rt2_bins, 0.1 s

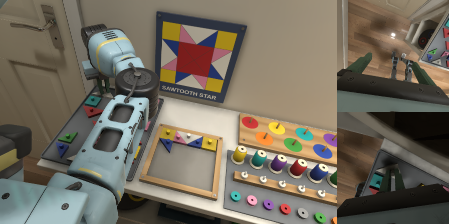R 653 -85 29, 0 1 -100, 57 -82 -1, 10. L 421 223 241, 0 0 -100, 0 -100 0, 110. Camera 29 -382 579, 71 6 -70, 14 -99 6

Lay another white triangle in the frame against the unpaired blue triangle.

0 128 128 132 128 128 128 254 128 128 128 128 128 128 0
